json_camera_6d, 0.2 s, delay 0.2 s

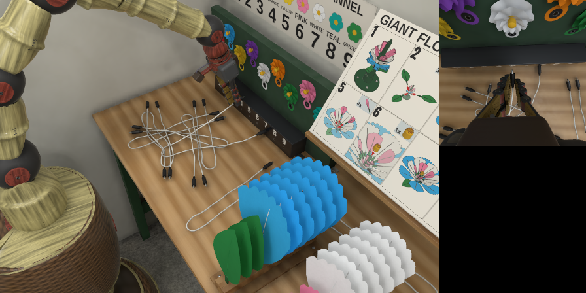R 50 -151 1284, 28 56 78, 54 58 -61, 10. Camera 919, -4 -71 -71
{"arm": {"position": [0.050, -0.151, 1.284], "rotation": [0.793, -0.593, 0.143, 0.542, 0.578, -0.609], "gripper": 0.010}}

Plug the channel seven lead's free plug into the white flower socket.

{"arm": {"position": [0.093, -0.178, 1.298], "rotation": [0.762, -0.640, 0.099, 0.557, 0.570, -0.604], "gripper": 0.000}}
